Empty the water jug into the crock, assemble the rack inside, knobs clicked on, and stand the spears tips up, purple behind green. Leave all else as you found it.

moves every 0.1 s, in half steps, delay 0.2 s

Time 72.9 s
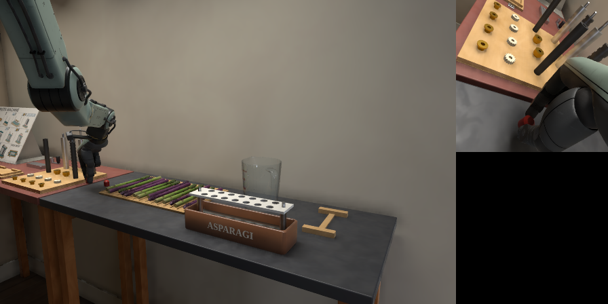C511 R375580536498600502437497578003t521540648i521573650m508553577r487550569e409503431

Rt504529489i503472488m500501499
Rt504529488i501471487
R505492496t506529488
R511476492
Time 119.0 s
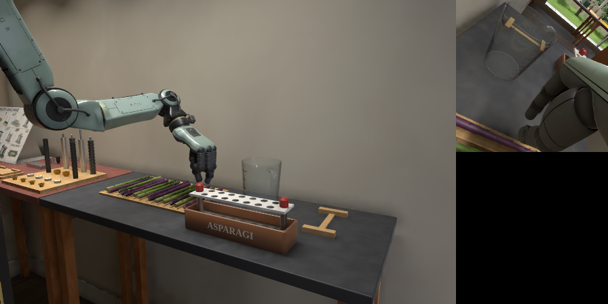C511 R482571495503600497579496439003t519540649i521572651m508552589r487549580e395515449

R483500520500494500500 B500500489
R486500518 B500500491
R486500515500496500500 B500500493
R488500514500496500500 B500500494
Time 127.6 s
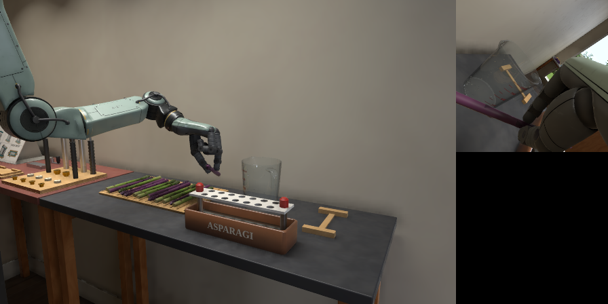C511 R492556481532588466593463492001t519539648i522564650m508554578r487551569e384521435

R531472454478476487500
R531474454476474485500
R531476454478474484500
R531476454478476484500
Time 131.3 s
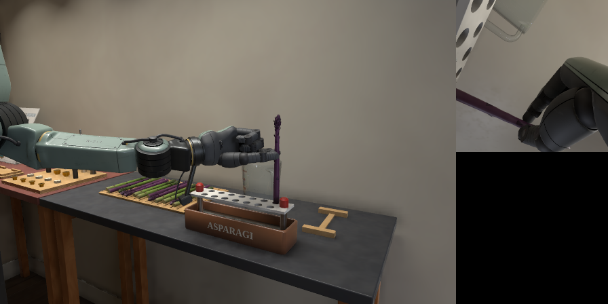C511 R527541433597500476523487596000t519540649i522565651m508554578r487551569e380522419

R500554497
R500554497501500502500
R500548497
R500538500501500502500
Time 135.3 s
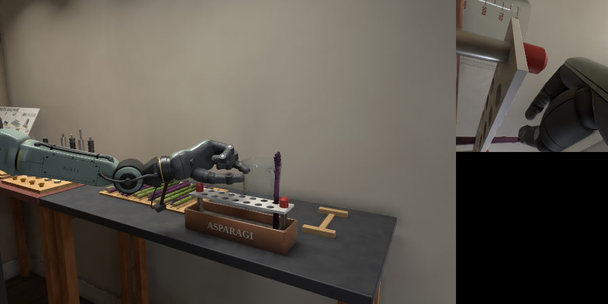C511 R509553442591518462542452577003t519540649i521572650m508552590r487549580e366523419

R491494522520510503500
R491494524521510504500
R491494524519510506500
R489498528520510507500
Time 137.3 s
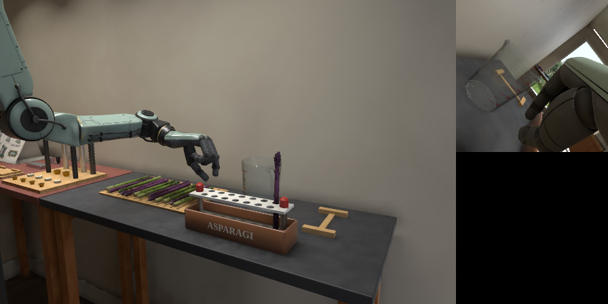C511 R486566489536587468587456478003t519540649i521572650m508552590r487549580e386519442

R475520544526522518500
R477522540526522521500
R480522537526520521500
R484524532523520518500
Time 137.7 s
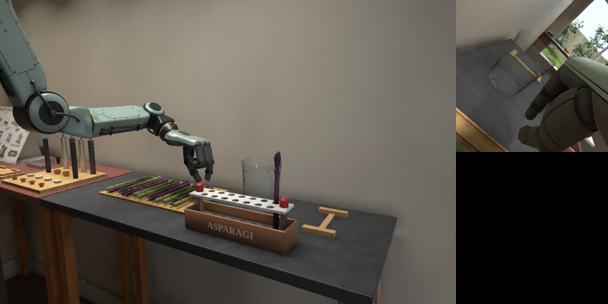C511 R480571499519596481587474457003t519540649i521572650m508552590r487549580e390516450

R488524521519518516500
R492518516517514512500
R494514509513510510500
R498508504508506507500
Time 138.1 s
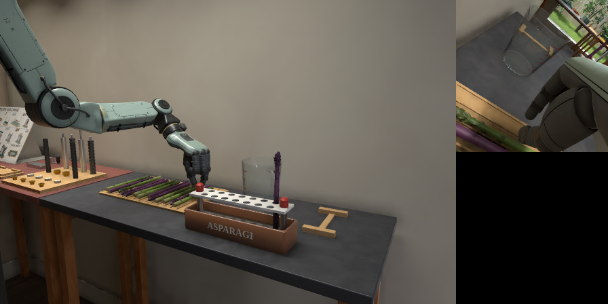C511 R476576505506600494582492443003t519540649i521572650m508552590r487549580e394514453

R498504501504502502500
hold
R500500500
hold
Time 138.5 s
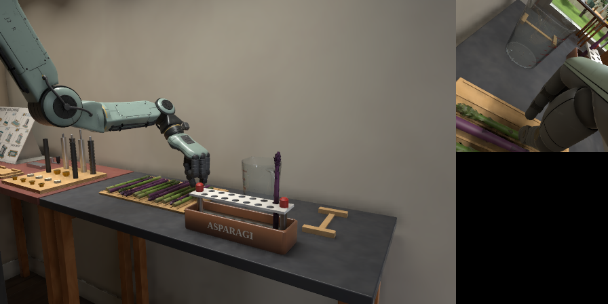C511 R476578506503600498581496441003t519540649i521572650m508552590r487549580e395514454

hold
R500510500
R499522498
R499524498
R500522500
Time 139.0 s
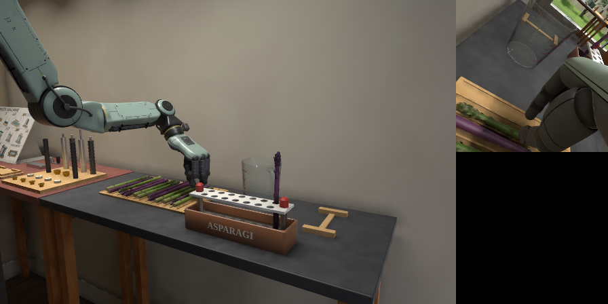C511 R476580506503600498581496441003t519540649i521572650m508552590r487549580e395514454

R500518500
R500514500
R497510502
hold
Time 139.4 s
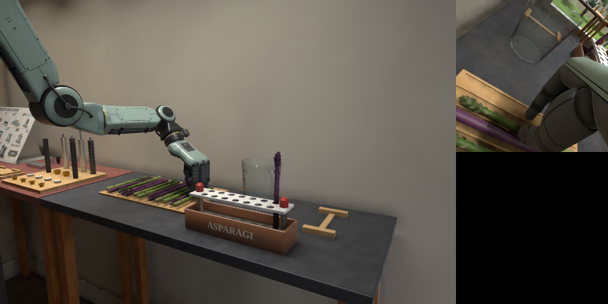C511 R476584506503600498581496441003t519540649i521572650m508552590r487549580e395513454

R502504499
R508504494
R505502496
R496504501
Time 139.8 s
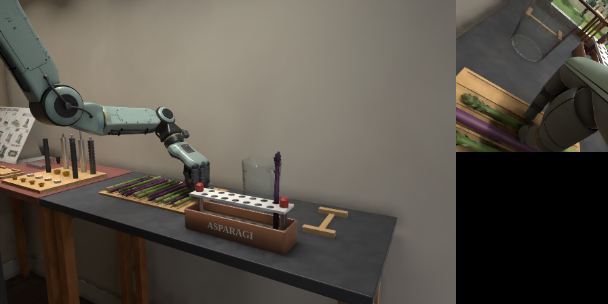C511 R476585506503600498581496441003t519540648i521572650m508552590r487549580e395513454

R494508502
R498510501
hold
hold
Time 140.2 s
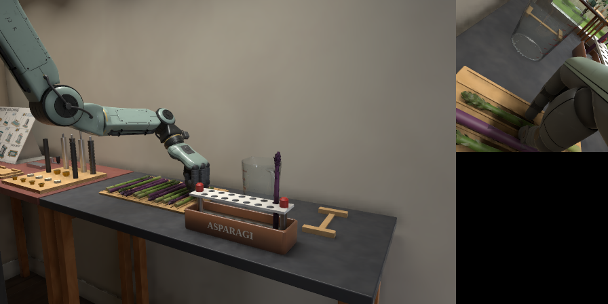C511 R476586506503600498581496441002t518540648i521572650m508552590r487549580e395513455

Rt501501500i500499500
Rt501504500i501496500
hold
Rt501504500
Rt501505500i499500500
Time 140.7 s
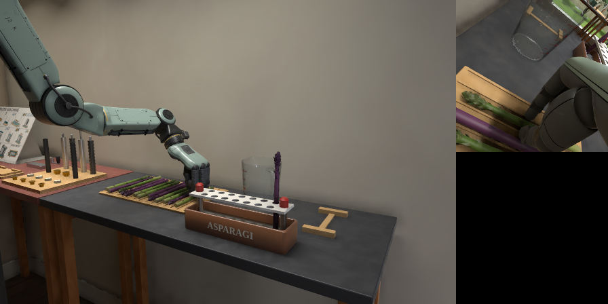C511 R476586506503600499581497441001t518541649i522571650m508552590r487549580e395513455

R502506499t501505500
Rt501506500
Rt501507500
Rt501504499i500496499m500500499r500500499
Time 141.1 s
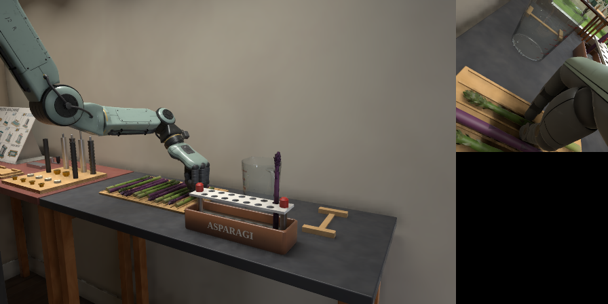C511 R476585506503600499581497441000t518544649i521571651m508552590r487549580e395513455

Rt501507497i501492498m500500497r500500497
Rt502508497m500499496r500500496
R500502497m500500496r500500496
R499498498i501493498m500500496r500500497
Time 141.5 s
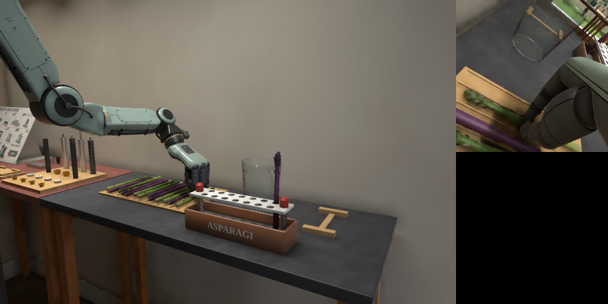C511 R476585506503600499581497441000t519544649i521569650m508552587r487549577e395513455

R502492499m500500496r500500497
R506488495m500500496r500500497
R513492490
R516500491m500500497r500501497
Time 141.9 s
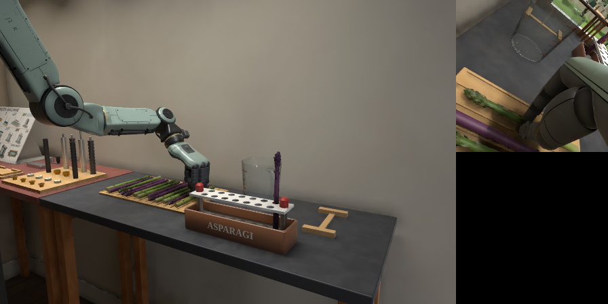C511 R476584506503600498581496441000t519545649i522568650m508552582r487549573e395513454

R512510496
R504516499t501506498i501495498m500501498
R500512500t500502499i500498499m500500501r500499501
Rt500499500i500501500r500499502
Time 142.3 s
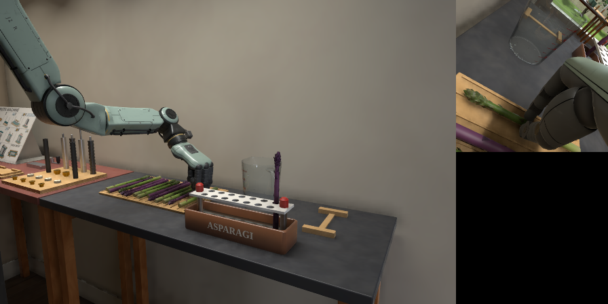C511 R479585505503600498581496441000t519545649i522569650m508552579r487550570e397513454

hold
Rt501502500i500498500m500500509r500499508
Rt502506498i501494498m500500507r500500506
Rt502508498i501492498m500501501r500501500
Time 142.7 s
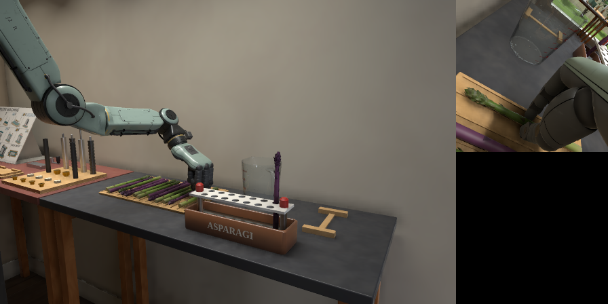C511 R479586505503600498581496441000t518544649i521571651m508552583r487548574e397513454

R499502498m500500496r500500496
R499494498r500500497
R500486500t501507498m500500496r500500497
R500478500m500500496r500501497
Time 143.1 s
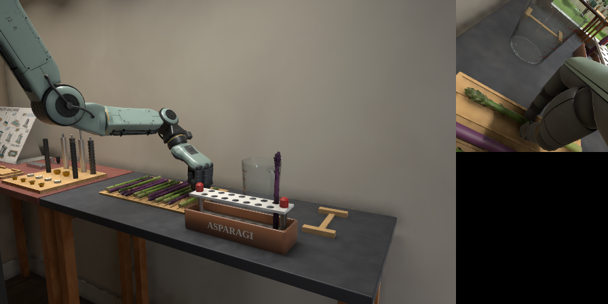C511 R479585504503600498581496441000t519545649i521570651m508552584r487549574e396513454

R499474498
R499474498m500501497r500501498
R500484500
Rr500501498
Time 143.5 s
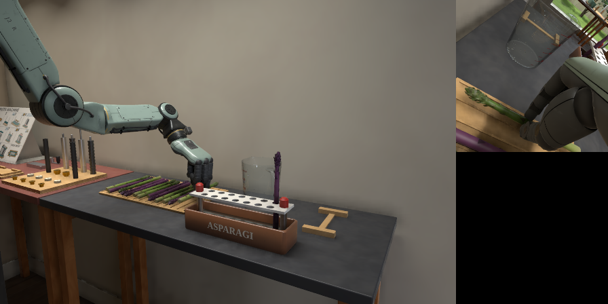C511 R479580504503600498581496441000t519545649i521570651m508553579r487550571e396514453

hold
hold
R502488499503502498500
R505476496507506492500
R508466491509510486500
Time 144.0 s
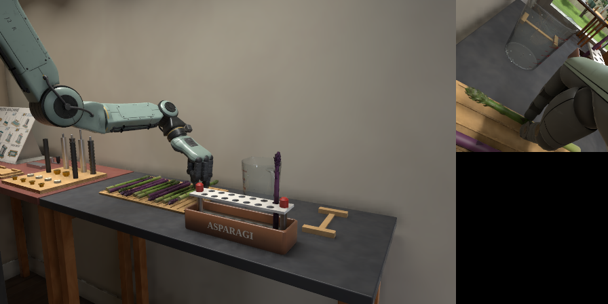C511 R479579504503600499581496441000t519545649i521570651m508553578r487551569e395514453

R513460488512514479500
R517456482515516476500
R522452479518518474500
R527452472517518472500
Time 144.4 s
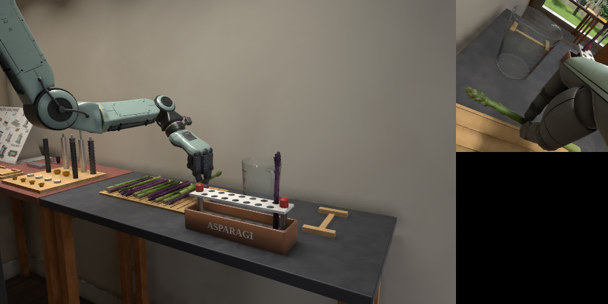C511 R481571502516599506574492434000t519545649i521570651m508553578r487551569e392516448

R530452470517518472500
R532454466517518472500
R534452465518518471500
R533454458517518470500
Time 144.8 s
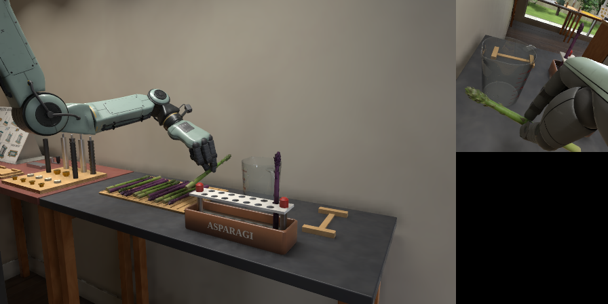C511 R489560497537592516562488423000t519545649i521570651m508553578r487551569e389518443

R534452455517518470500
R534454449518516471500
R535456444518516471500
R531460434517516470500
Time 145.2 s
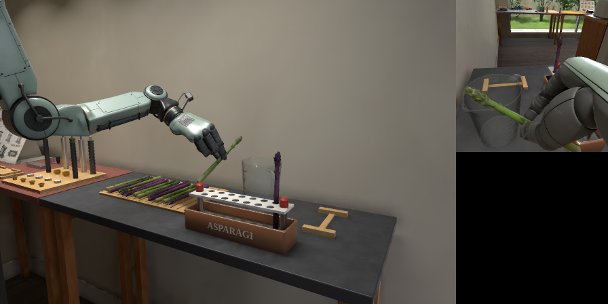C511 R497549488558579521549487414000t519545649i521570651m508553578r487551569e386520437

R529462426517514470500
R527470415519514468500
R523474408518514467500
R521480402516512468500
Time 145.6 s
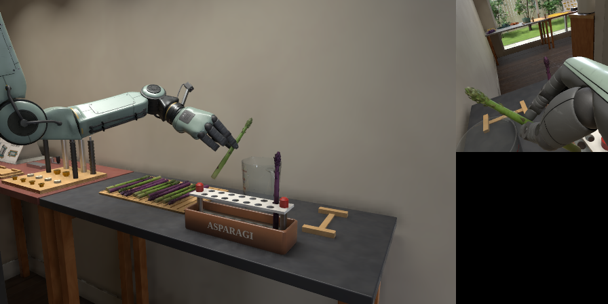C511 R505539472576560524536491407000t519545649i521570651m508553578r487551569e382522430

R521486397517512470500
R521494394517510470500
R521498394517510470500
R525506399519508468500
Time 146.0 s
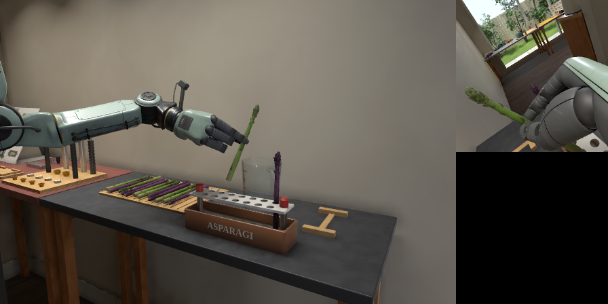C511 R511534450590538523527496404000t519545649i521570651m508553578r487551569e374523423

R531514407519508468500
R533524428517506472500
R536530451513504478500
R530528473511502484500
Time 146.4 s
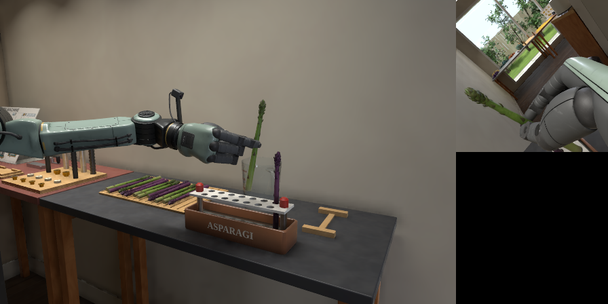C511 R517535429597513522522504403000t519545649i521570651m508553578r487551569e374523421

R522520489508502491500
R510510497
hold
R500502500
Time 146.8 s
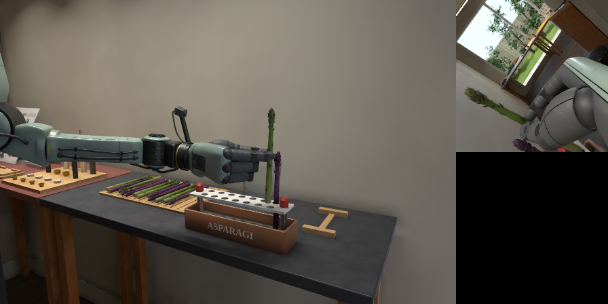C511 R523539424598501522522509403000t519545649i521570651m508553578r487551569e379523422

hold
hold
R501502502
R502506503
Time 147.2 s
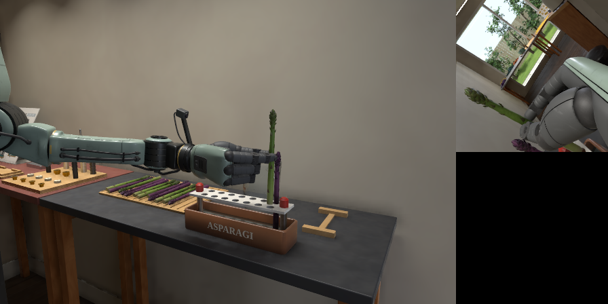C511 R523540424598501522521509403000t519545649i521570651m508553578r487551569e379523422

R502512503
R501516502
R498512501
hold
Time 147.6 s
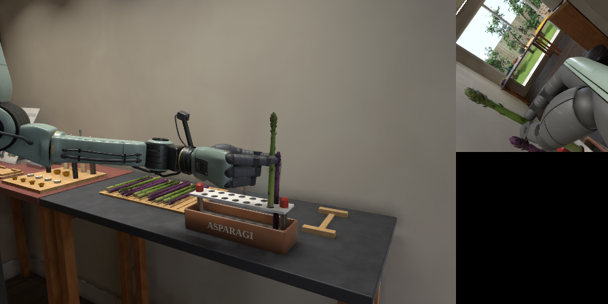C511 R523542424598501522521509403000t519545649i521570651m508553578r487551569e380522422

hold
R500500500
R500502500
R500514500
R500530500502500499500
